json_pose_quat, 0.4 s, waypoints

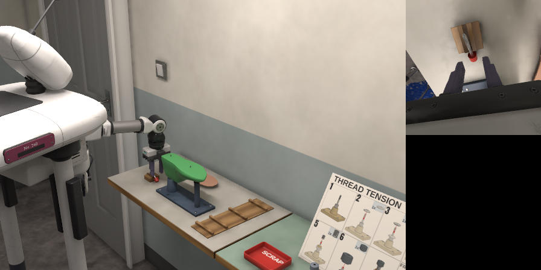R 829 167 54, 1 7 -100, 95 -30 -1, 34. Base. Camera -613 -1112 991, 75 54 -37, 58 -82 -1
{"arm": {"position": [0.829, 0.167, 0.054], "rotation": [0.023, -0.807, -0.590, -0.025], "gripper": 0.034}, "base": [0.000, 0.000, 0.000]}

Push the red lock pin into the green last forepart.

{"arm": {"position": [0.829, 0.169, 0.018]}}
